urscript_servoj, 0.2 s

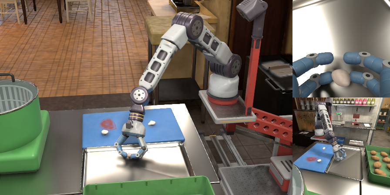R joints -39 46 89 59 19 10, 831 537 919, 25 56 -79, 92 -39 1, 14, tips 18 -19 130, 18 11 129, -18 20 131, -18 -20 131. Torso joints 407. Camera 900 1768 1776, -10 -90 -43, -99 12 -1
servoj([-0.6827, 0.7994, 1.5567, 1.0322, 0.3344, 0.1675])
rq_move(227)
set_thumb([0.018, -0.019, 0.130])
set_index([0.018, 0.011, 0.129])
set_middle([-0.018, 0.020, 0.131])
set_ring([-0.018, -0.020, 0.131])
set_torso([0.407])

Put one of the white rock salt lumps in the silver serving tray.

servoj([-0.6826, 0.8011, 1.5566, 1.0358, 0.3338, 0.1635])
rq_move(209)
set_thumb([0.018, -0.024, 0.130])
set_index([0.018, 0.018, 0.130])
set_middle([-0.018, 0.020, 0.129])
set_ring([-0.018, -0.019, 0.129])
